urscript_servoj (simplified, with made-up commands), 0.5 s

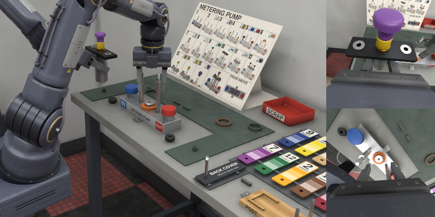R joints -23 23 -15 94 -15 68 -30, 462 -181 100, 0 0 -100, 71 -70 0, 59. L joints -53 18 -4 131 83 -42 -63, 416 5 124, 81 -11 -57, -13 -99 0, 40. Torso joints 435. Base. Camera -420 -1111 620, 64 64 -42, 71 -70 3
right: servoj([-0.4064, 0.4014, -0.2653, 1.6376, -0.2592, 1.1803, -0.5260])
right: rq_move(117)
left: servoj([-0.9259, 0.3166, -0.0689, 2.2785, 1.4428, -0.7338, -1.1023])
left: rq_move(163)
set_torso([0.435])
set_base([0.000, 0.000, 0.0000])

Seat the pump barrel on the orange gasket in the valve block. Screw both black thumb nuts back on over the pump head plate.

right: servoj([-0.2174, 0.2930, -0.3230, 1.6523, -0.2701, 1.1912, -0.7842])
right: rq_move(148)
left: servoj([-1.0537, 0.5427, 0.0272, 2.0567, 1.6079, -0.8776, -1.1035])
left: rq_move(189)
set_base([0.000, 0.000, -0.0002])
